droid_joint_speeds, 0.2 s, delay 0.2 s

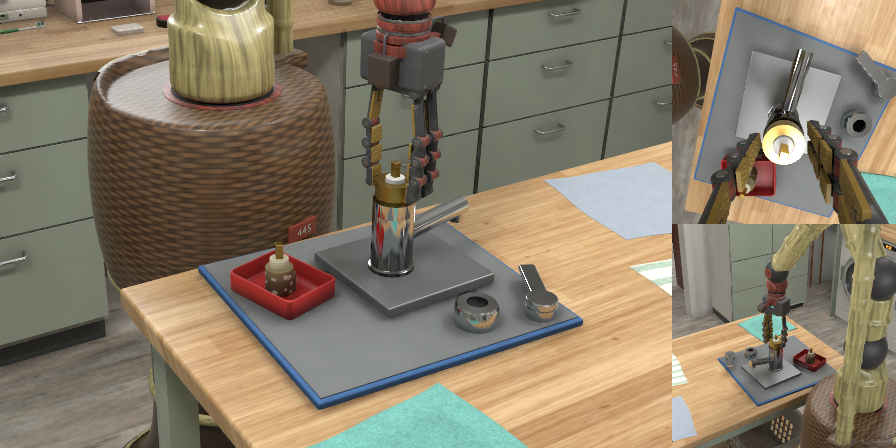R joints 13 -3 32 113 -1 37 76, 443 -93 155, 1 -1 -100, 100 3 1, 57. Torso joints 255. Camera 1138 -1024 674, -58 68 -45, 76 65 2

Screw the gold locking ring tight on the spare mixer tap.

[-0.01, 0.00, 0.00, -0.01, -0.02, 0.02, -2.19, 0.57, 0.000]
